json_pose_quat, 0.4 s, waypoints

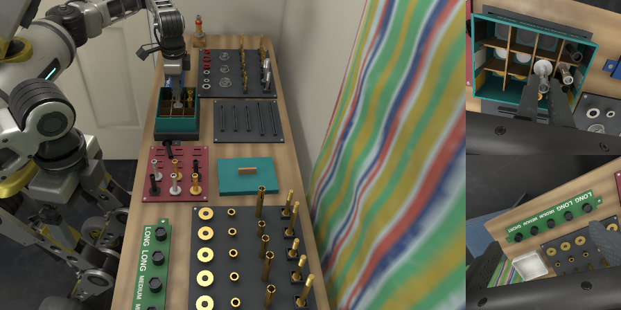R 342 -306 270, 0 0 -100, 0 100 0, 110. L 326 250 104, 0 0 -100, -21 98 0, 13. Base. Camera 619 -617 777, -9 68 -72, 99 17 4
{"right": {"position": [0.342, -0.306, 0.270], "rotation": [0.000, 0.000, -1.000, 0.000], "gripper": 0.110}, "left": {"position": [0.326, 0.250, 0.104], "rotation": [0.000, 0.106, -0.994, -0.002], "gripper": 0.013}, "base": [0.000, 0.000, 0.000]}

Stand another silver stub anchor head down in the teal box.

{"right": {"position": [0.342, -0.307, 0.270]}, "left": {"position": [0.326, 0.250, 0.074], "gripper": 0.008}}
